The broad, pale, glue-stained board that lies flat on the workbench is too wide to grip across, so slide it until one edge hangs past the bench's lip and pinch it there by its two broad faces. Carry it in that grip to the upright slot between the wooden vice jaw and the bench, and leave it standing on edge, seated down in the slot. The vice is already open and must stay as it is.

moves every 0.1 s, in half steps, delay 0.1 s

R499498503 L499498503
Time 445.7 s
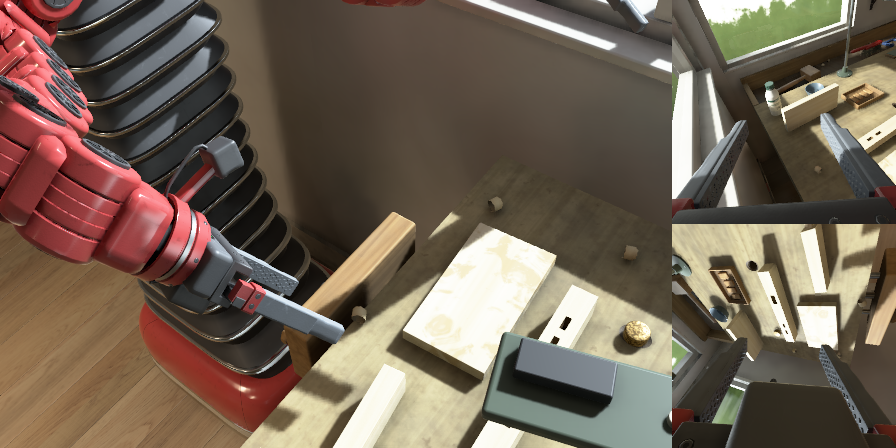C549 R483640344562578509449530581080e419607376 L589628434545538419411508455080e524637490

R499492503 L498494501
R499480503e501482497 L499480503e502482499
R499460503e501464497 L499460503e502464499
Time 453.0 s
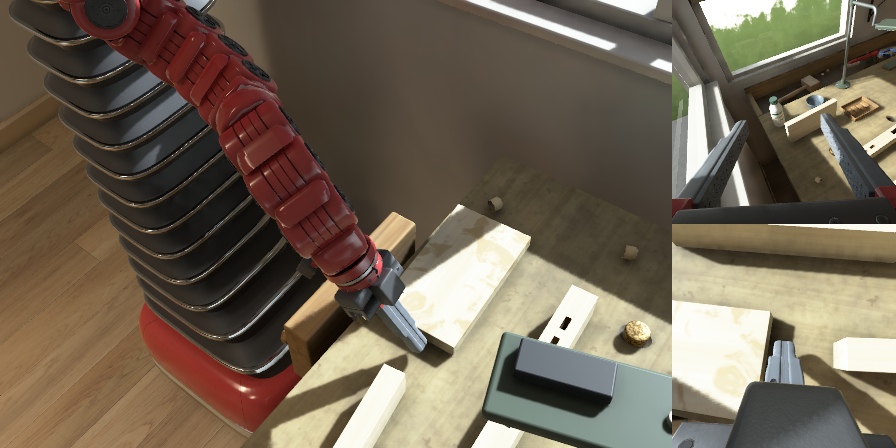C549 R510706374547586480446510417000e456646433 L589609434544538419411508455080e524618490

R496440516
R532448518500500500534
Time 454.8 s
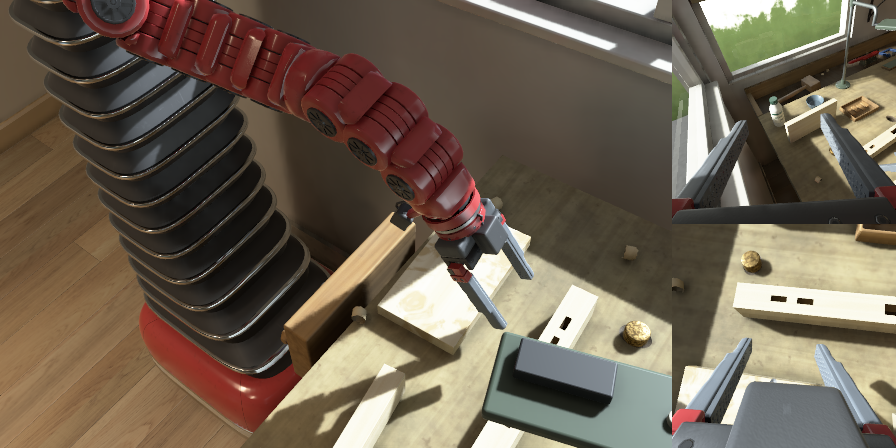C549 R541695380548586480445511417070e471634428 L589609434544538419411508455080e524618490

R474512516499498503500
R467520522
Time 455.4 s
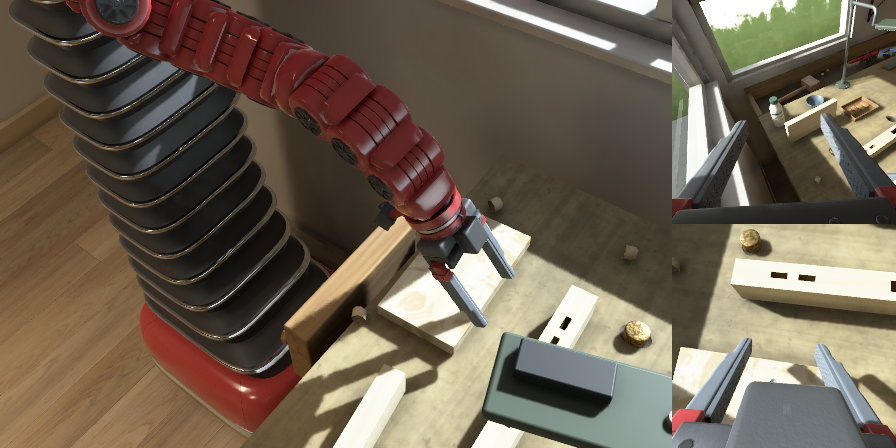C549 R536699384547586480446510417070e469638434 L589609434544538419411508455080e524618490

R511540498
R509540499
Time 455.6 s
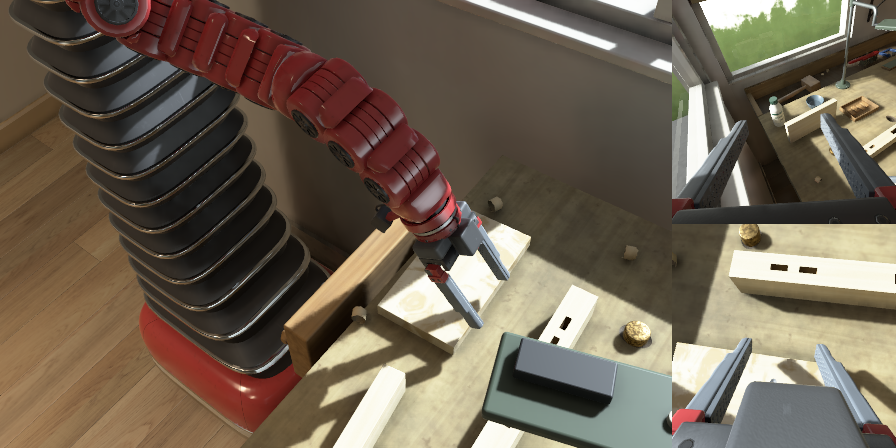C549 R536702385547586480446510416070e468640433 L589609434544538419411508455080e524618490

R493526504500504500500
R479512515500506500500
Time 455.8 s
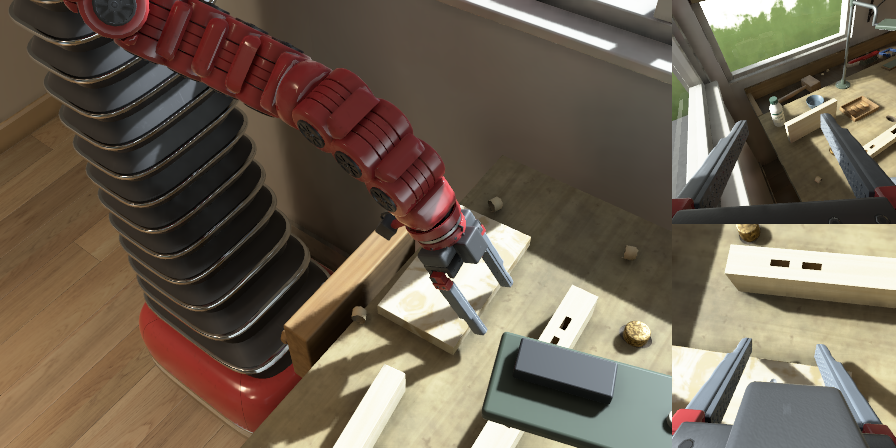C549 R537705384547586480446510417070e468640432 L589609434544538419411508455080e524618490

R462502523499512498500
R454500528500514500500
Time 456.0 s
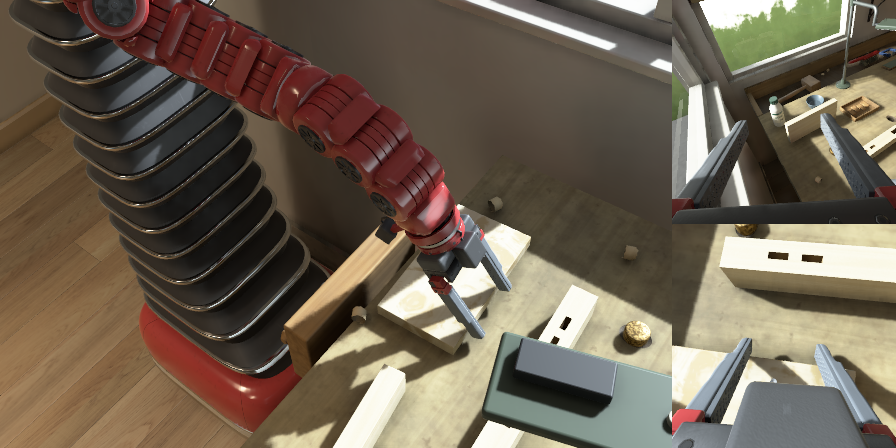C549 R536707385546586480445510417070e468641434 L589609434544538419411508455080e524618490

R448504529500518500500
R450506530501518502500
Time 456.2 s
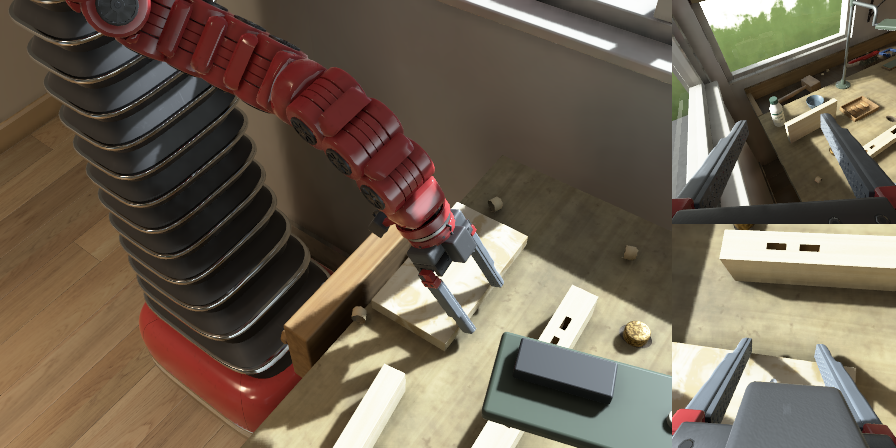C549 R532706388546586477441510420070e466643441 L589609434544538419411508455080e524618490

R449506531501520502500e486504562
R450506533501520502500e486500562
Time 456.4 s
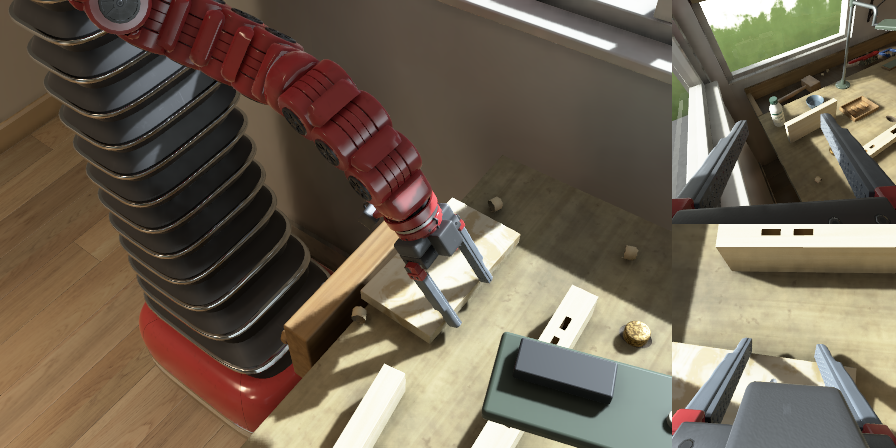C549 R528707390545586475437511423070e464644447 L589609434544538419411508455080e524618490

R447504537501522502500e485498568
R446504542499522503500e483498569
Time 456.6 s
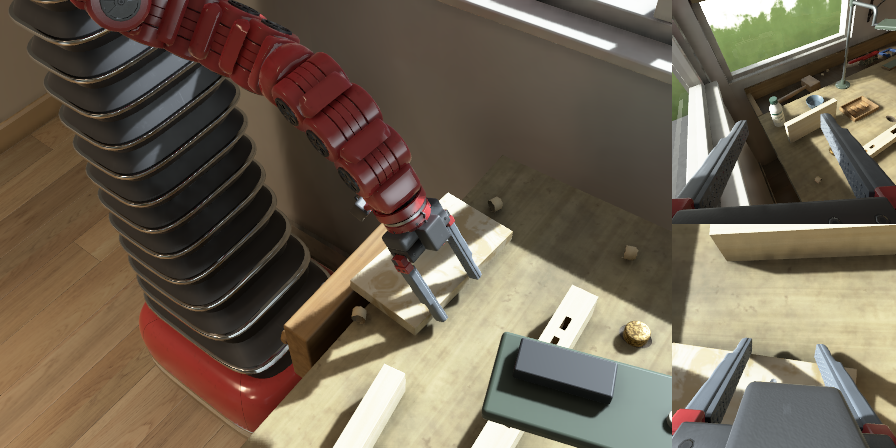C549 R525707391544586473434511426070e464643449 L589609434544538419411508455080e524618490

R444504543499522503500e482496570
R444502546501522502500
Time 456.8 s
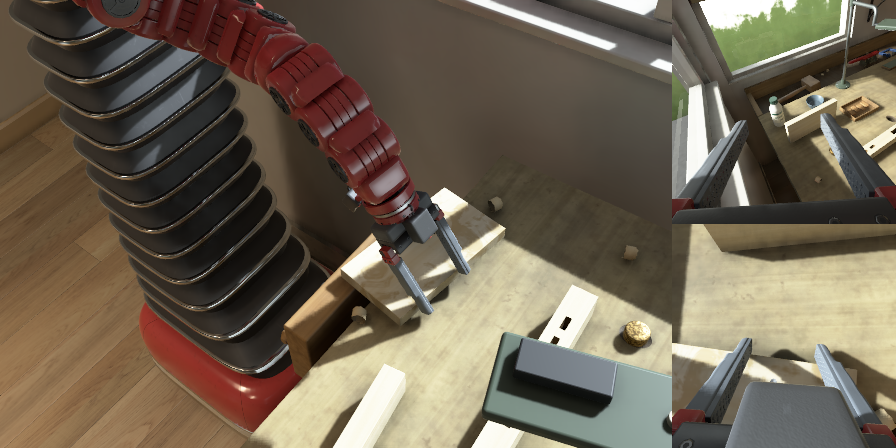C549 R521707395542586470429511430070e462643455 L589609434544538419411508455080e524618490

R446502549501522502500
R449502547501522502500e473498563
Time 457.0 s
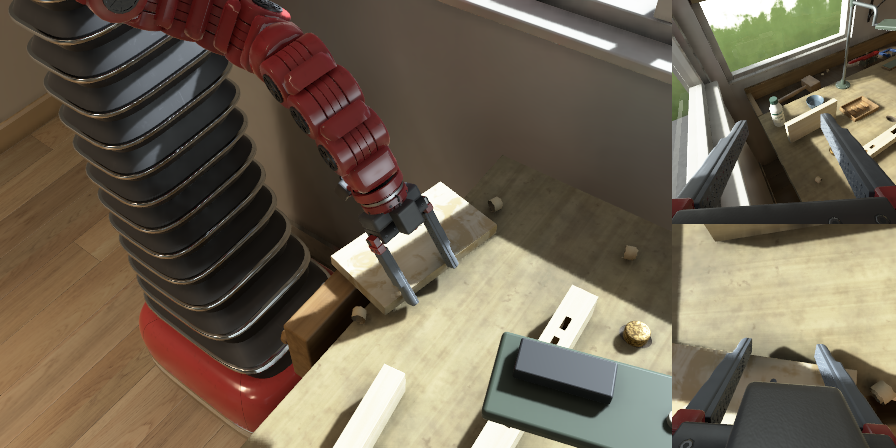C549 R517707398540586468425510434070e461643461 L589609434544538419411508455080e524618490

R458502542501518502500e475504551
R466502532499514503500e479510534
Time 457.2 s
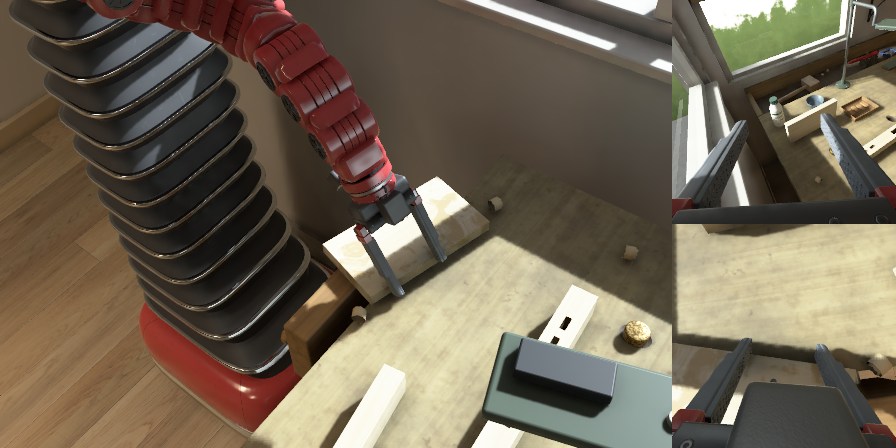C549 R513707402538586465421511439070e458642467 L589609434544538419411508455080e524618490

R478500518
hold
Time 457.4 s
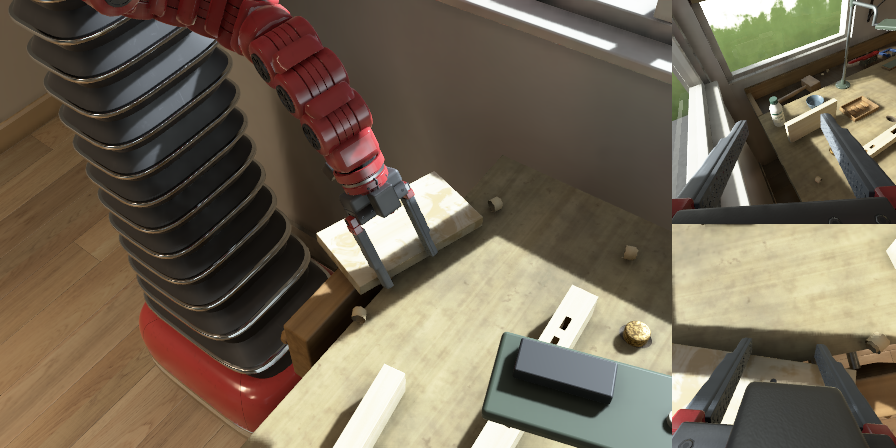C549 R510707405536586464418511443070e456643470 L589609434544538419411508455080e524618490

hold
hold
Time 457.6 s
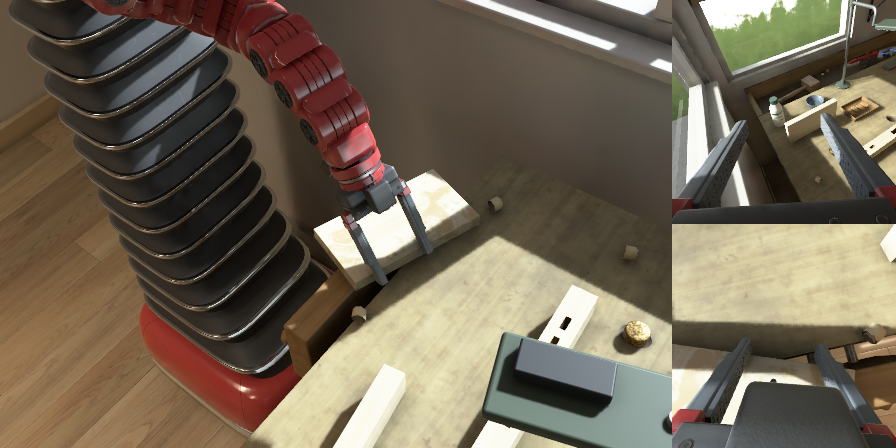C549 R509707406535586463417510445070e455643472 L589609434544538419411508455080e524618490

hold
R498492504498498501500
R497480502494496501500
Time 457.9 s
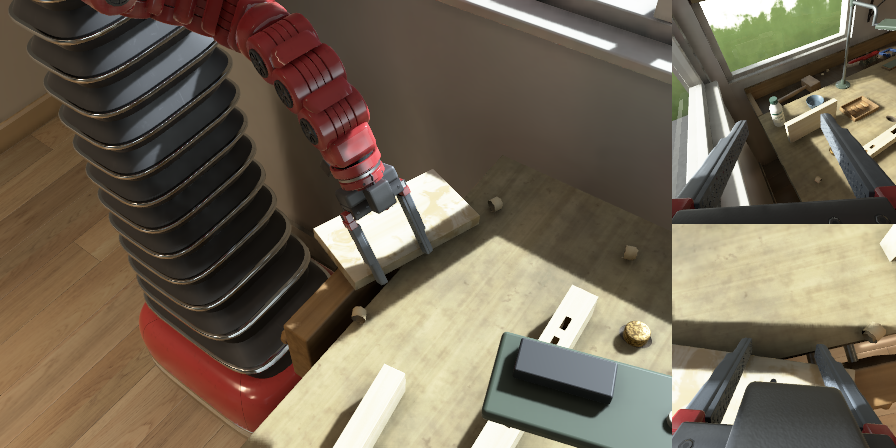C549 R509707406535586463417510445070e455643472 L589609434544538419411508455080e524618490

R498458501488490503500
R497438499480486503500
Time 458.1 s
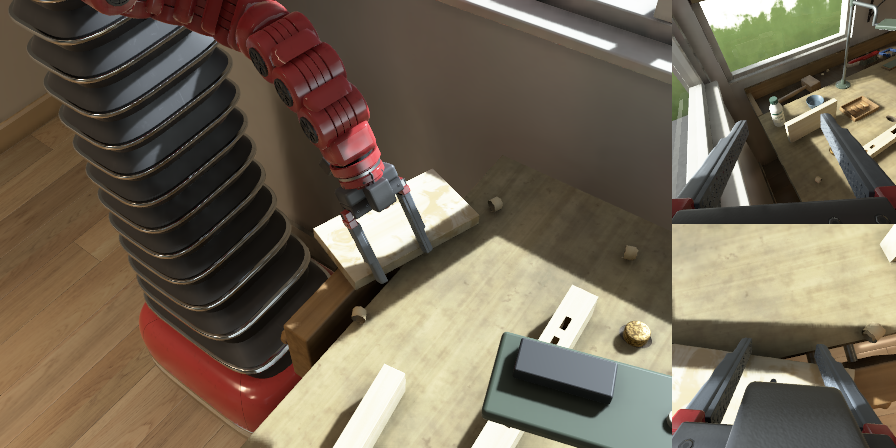C549 R508706406535586462418509444070e455643473 L589609434544538419411508455080e524618490

R492434507472480503500
R485440514465478505497
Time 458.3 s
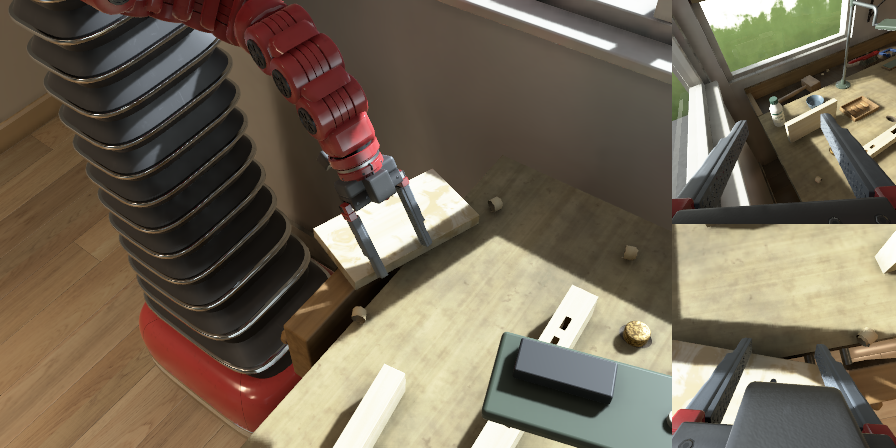C549 R508702406536584460420506441070e454642474 L589609434544538419411508455080e524618490

R481460523461474505500
R476474526459474506500
